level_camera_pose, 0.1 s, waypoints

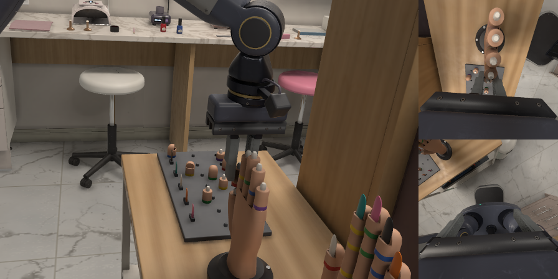R -202 50 373, 0 100 0, -18 0 -98, 110. L 78 341 647, 0 100 0, -97 0 -25, 17. Camera 493, 4 41 91, 100 -9 0
R449512343500600500482500402110 L519585412500600500403500475017

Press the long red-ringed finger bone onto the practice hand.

L519588412500600500403500475000
